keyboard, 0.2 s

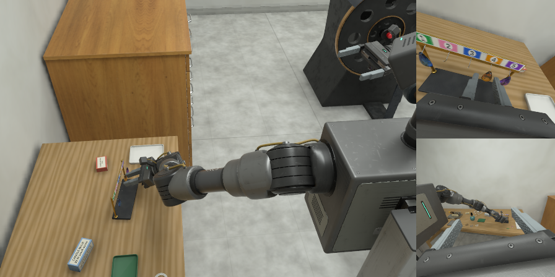R 451 610 1029, -94 7 -33, -34 -12 93, 110. L -304 1110 1001, -88 48 5, 2 -7 100, 32. Camera 1184, 0 67 75, 100 -1 0

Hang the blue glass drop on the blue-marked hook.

-
